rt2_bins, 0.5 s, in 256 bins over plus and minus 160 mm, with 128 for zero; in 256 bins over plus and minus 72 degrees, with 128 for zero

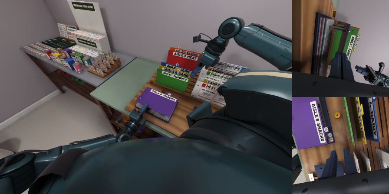R 297 -489 210, 21 16 -96, 42 -91 -6, 16. L 359 -235 66, 43 -90 1, -1 0 100, 2. Base. Head -35 49. Camera 93 -45 514, 54 -38 -75, -58 -81 0

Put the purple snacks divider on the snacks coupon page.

0 78 63 121 127 120 127 218 127 128 127 128 128 127 255 128 128 128 128 128
